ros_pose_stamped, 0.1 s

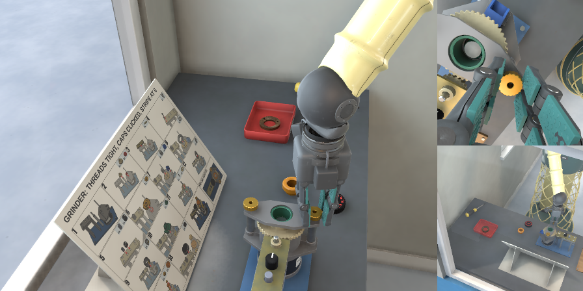R 763 30 172, 0 0 -100, -99 -13 0, 23. Base. Camera 845 585 760, 11 -77 -63, -99 -10 -5
pose: {position: {x: 0.7635, y: 0.0301, z: 0.1724}, orientation: {x: 0.751, y: -0.661, z: -0.002, w: 0.000}}
gripper: {position: 0.0233}
base: {forward: 0.0000, left: 0.0000, turn_left: 0.000}

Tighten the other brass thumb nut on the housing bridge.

pose: {position: {x: 0.7637, y: 0.0291, z: 0.1732}, orientation: {x: 0.753, y: -0.657, z: 0.001, w: 0.003}}
gripper: {position: 0.0365}
